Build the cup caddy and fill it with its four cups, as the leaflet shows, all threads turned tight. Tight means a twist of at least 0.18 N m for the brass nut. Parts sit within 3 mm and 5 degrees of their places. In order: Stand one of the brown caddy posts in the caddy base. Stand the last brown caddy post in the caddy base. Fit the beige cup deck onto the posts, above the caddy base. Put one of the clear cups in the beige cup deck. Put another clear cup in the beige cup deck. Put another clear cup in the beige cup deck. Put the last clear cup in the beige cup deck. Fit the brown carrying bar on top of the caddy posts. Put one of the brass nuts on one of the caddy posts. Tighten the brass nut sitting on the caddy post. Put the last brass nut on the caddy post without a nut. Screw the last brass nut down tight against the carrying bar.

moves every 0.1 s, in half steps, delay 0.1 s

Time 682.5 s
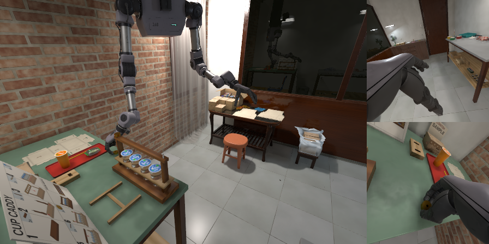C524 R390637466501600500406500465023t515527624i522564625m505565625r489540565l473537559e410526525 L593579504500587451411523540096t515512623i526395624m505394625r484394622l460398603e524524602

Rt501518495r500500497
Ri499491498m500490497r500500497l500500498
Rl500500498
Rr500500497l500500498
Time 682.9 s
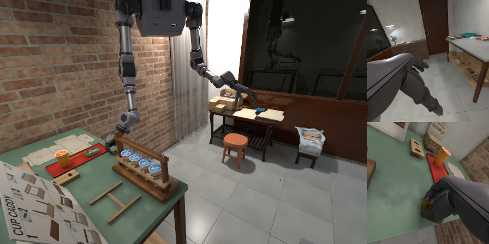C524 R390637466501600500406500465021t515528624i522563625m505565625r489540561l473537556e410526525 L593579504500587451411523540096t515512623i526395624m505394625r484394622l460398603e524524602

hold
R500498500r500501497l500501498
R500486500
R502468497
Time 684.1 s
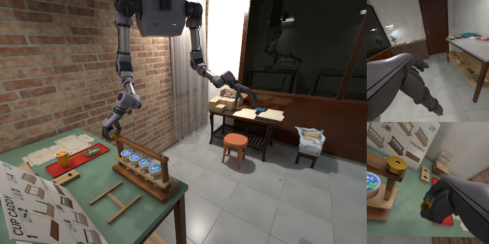C524 R399604453501600500419501441021t515528624i522563625m505565625r488543556l472540551e400525541 L593579504500587451411523540096t515512623i526395624m505394625r484394622l460398603e524524602

R537404447500466500500
R537408447498468499500
R537410447498468499500
R533422453500470500500
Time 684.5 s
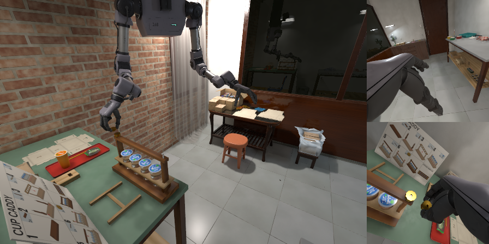C524 R407584442501600500435500424021t515528624i522563625m505565625r488543556l472540551e398524539 L593579504500587451411523540096t515512623i526395624m505394625r484394622l460398603e524524602

R529452459500474500500
R522488469500482500500
R512510482500488500500
R505516492
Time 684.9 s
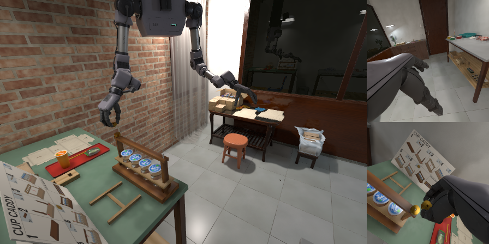C524 R412576434501600500449500414021t515528624i522563625m505565625r488543556l472540551e398524534 L593579504500587451411523540096t515512623i526395624m505394625r484394622l460398603e524524602

R501512498
hold
R500500500
hold
B501500501
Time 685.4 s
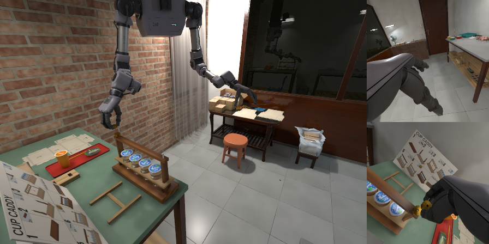C524 R412578434501600500450500413021t515528624i522563625m505565625r488543556l472540551e399525533 L593579504500587451411523540096t515512623i526395624m505394625r484394622l460398603e524524602

B507498509
B519495525
B533492543
B544490556
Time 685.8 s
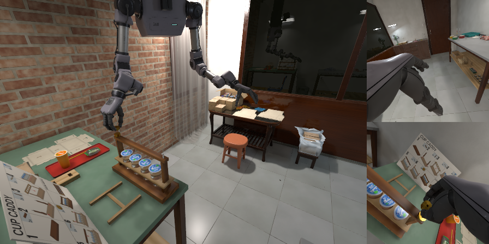C524 R422579424501600500455500411021t515528624i522563625m505565625r488543556l472540551e403525523 L598579506503587451409523534096t515512623i526395624m505394625r484394622l460398603e524524599

B553489567
B556488571
B554489569
B547490560
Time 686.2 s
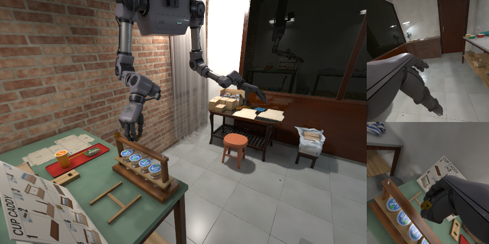C524 R453578400501600500471500404021t515528624i522563625m505565625r488543556l472540551e414525498 L612579511512587452404523518096t515512623i526395624m505394625r484394622l460398603e523524591

B535492546
B523494531
hold
hold
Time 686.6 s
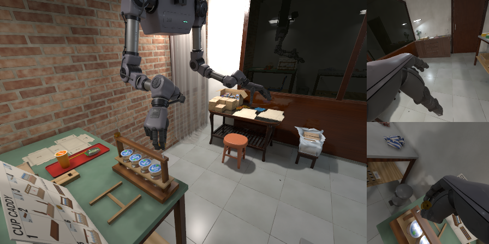C524 R477578387501600500483500401021t515528624i522563625m505565625r488543556l472540551e429525476 L621579515517587454403523507096t515512623i526395624m505394625r484394622l460398603e523524584

hold
hold
hold
hold
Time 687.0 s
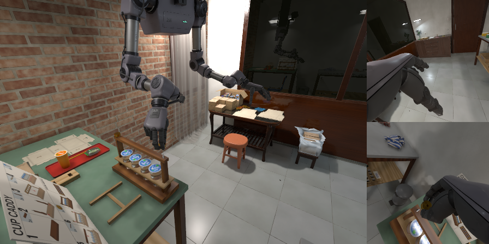C524 R475578387501600500483500402021t515528624i522563625m505565625r488543556l472540551e429525476 L621579516517587454403523507096t515512623i526395624m505394625r484394622l460398603e523524584

R499512502
R497522501
R497526501
R500520500
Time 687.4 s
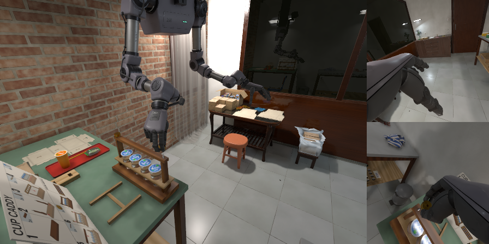C524 R475581388501600500483500402021t515528624i522563625m505565625r488543556l472540551e429525477 L621579516517587454403523507096t515512623i526395624m505394625r484394622l460398603e523524584

R502512501
R500508500
hold
R500504500
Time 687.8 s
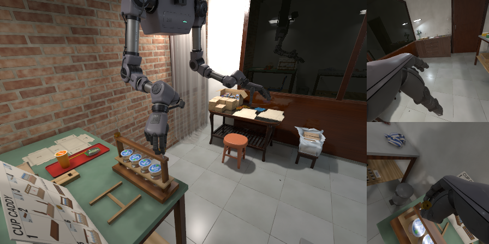C524 R475584387501600500483500402021t515528624i522563625m505565625r488543556l472540551e430525477 L621579516517587454403523507096t515512623i526395624m505394625r484394622l460398603e523524584

hold
hold
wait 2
R503502499498500499500
R506506499496500499500
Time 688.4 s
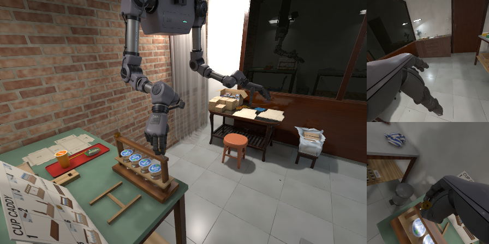C524 R475584388501600500483500402021t515528624i522563625m505565625r488543556l472540551e430525477 L621579516517587454403523507096t515512623i526395624m505394625r484394622l460398603e523524584

R504506501496500499500
R503504499
R498508499
R498510499
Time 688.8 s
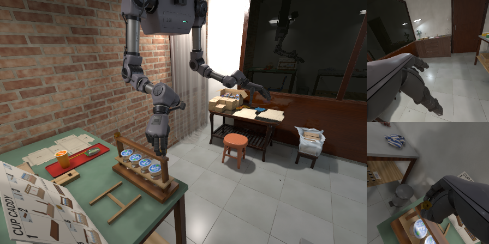C524 R476586387501600498483498402021t515528624i522563625m505565625r488543556l472540551e431525477 L621579516517587454403523507096t515512623i526395624m505394625r484394622l460398603e523524584

R500512500
R500510500
R500510500
R500508500
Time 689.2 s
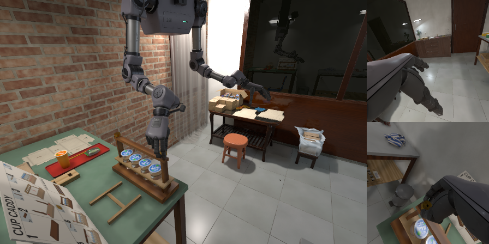C524 R476588387501600498483498402021t515528624i522563625m505565625r488543556l472540551e431525477 L621579516517587454403523507096t515512623i526395624m505394625r484394622l460398603e523524584

hold
R500500500
R499500502
hold
hold
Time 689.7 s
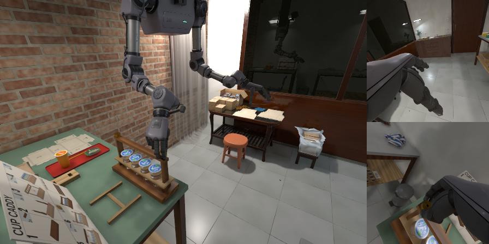C524 R476589387501600498483498402021t515528624i522563625m505565625r488543556l472540551e431525477 L621579516517587454403523507096t515512623i526395624m505394625r484394622l460398603e523524584

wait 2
R500500500501526498500
R498500499501554498500
R499500497501578498500
R498500496501592498500
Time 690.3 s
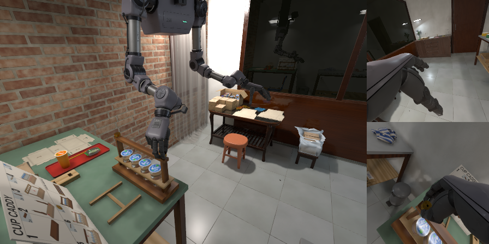C524 R476589387502600498460499408021t514528624i522563625m505565625r488543556l472540551e439526475 L621579516517587454403523507096t515512623i526395624m505394625r484394622l460398603e523524584

R499500497501602498500
R499500497503602499500
R497500498503604499500
R496500499503600499500
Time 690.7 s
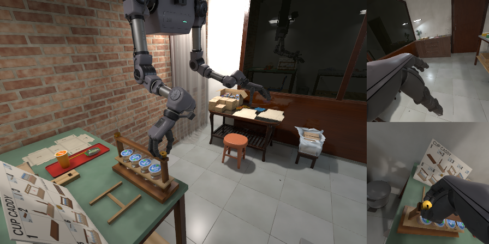C524 R475589387502600498414501449021t514527624i522563625m505565625r488543556l472540551e451525468 L621579516517587454403523507096t515512623i526395624m505394625r484394622l460398603e523524584

R496500499503588499500
R497500501503568499500
R498500499502542501500
hold
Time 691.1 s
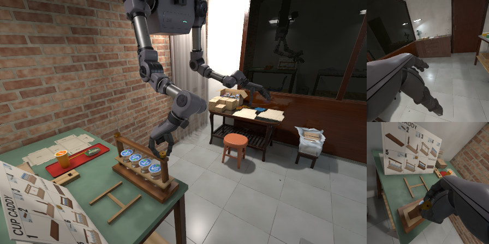C524 R475589387502600498401502512021t514527624i522563625m505565625r488543556l472540551e461520453 L621579516517587454403523507096t515512623i526395624m505394625r484394622l460398603e523524584

Rt503519495i500493498m500490496
hold
Rt503514496i500495498m500492497
R500500500500494500500t501505499i500498499m500497499
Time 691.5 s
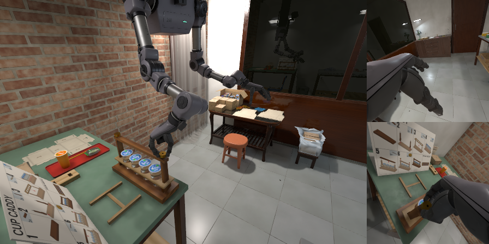C524 R475589387501600498401501515021t514527624i522563625m505565625r488543556l472540551e461520453 L621579516517587454403523507096t515512623i526395624m505394625r484394622l460398603e523524584

R500500500500484500500t499500500i500501500m500501500
R500500500500464500500t499499500
R502500501500442500500m500501500
R502502501499420502500t500499500i500501500m500501500
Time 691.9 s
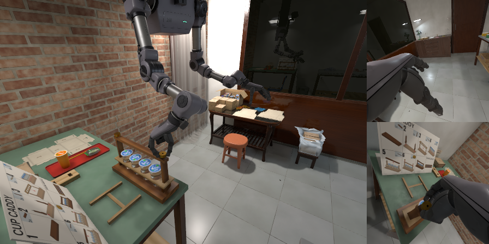C524 R475588386501600498400501502025t514526624i522564625m505566625r488543556l472540551e460521455 L621579516517587454403523507096t515512623i526395624m505394625r484394622l460398603e523524584

R503502502497406501500t500497500i500503500m500503500
R503500502497396501500t500497499i500504500m500504499
R503500502497394501500m500503500r500500501l500500501
R502500501497392501500t501500500i500503500m500501500r500498505l500499504
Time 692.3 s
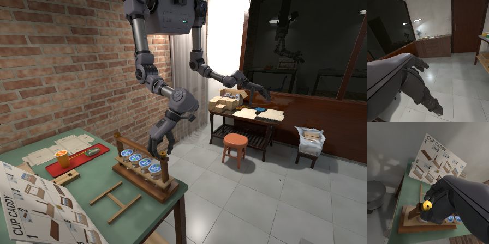C524 R475589387501600499418501443030t514523624i522567625m505569625r488543556l472540551e450525468 L621579516517587454403523507096t515512623i526395624m505394625r484394622l460398603e523524584

R502500504497394501500r500499505l500499504
R501500503497394501500r500499505l500499505
R501500503497394501500i500501500r500499505l500499504
R499498504497394501500r500499504l500499504
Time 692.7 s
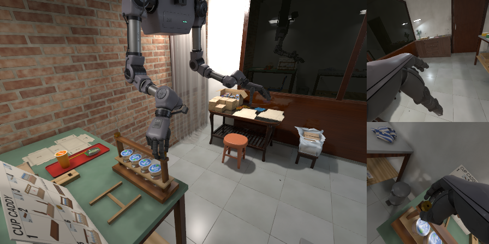C524 R476589388501600499480499402032t515523624i523570625m505570625r488541561l473539556e432525477 L621579516517587454403523507096t515512623i526395624m505394625r484394622l460398603e523524584

R499498504498392499500r500499503
R498498503498394499500
R497498501498394499500
R497498501500396500500
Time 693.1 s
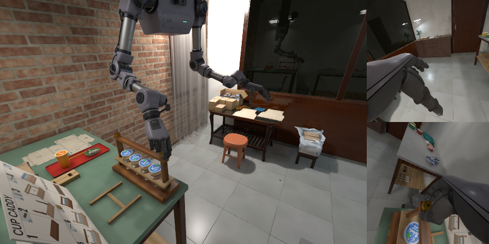C524 R476589388501600498552498415032t515523624i523570625m505570625r489540566l473538560e415520473 L621579516517587454403523507096t515512623i526395624m505394625r484394622l460398603e523524584

R497498501500396500500
R497498501500396500500
R497498501500394500500
R498496499502394501500
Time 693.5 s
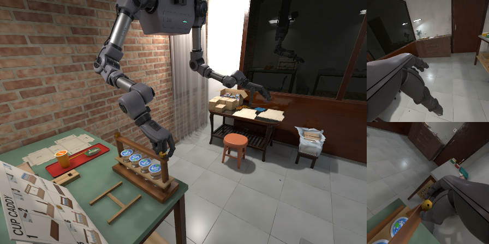C524 R475589389500600497596499472032t515523624i523570625m505570625r489540566l473538560e407513457 L621579516517587454403523507096t515512623i526395624m505394625r484394622l460398603e523524584

R498496499502394501500
R498498499502394501500
R497498498502394501500
R499496497502408501500
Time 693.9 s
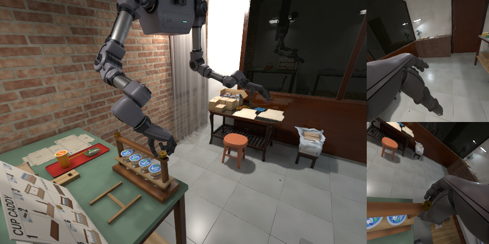C524 R474589389501600497589500545032t515523624i523570625m505570625r489540566l473538560e418511442 L621579516517587454403523507096t515512623i526395624m505394625r484394622l460398603e523524584

R499496497501422503500
R501498498501442503500
R504498498501458503500
R501498498501478503500
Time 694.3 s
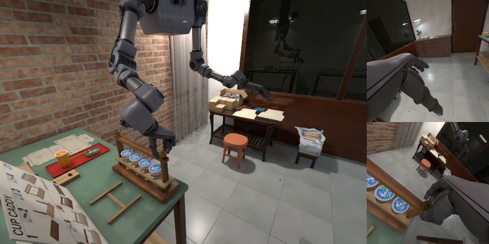C524 R474589388502600497552501586032t515523624i523570625m505570625r489540566l473538560e435512436 L621579516517587454403523507096t515512623i526395624m505394625r484394622l460398603e523524584

hold
R500500500502498501500
hold
hold
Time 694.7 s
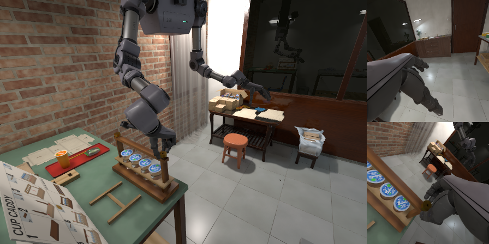C524 R474589388502600498543501590032t515523624i523570625m505570625r489540566l473538560e439511434 L620579516517587454403523507096t515512623i526395624m505394625r484394622l460398603e523524584

Rt500501500i500499500m500499500
Rt500505500i500496500m500495500
R500500500t500508500i499492500m500492500
Rt500504500i500496500m500495500
Rt500499500i500495500m500501500
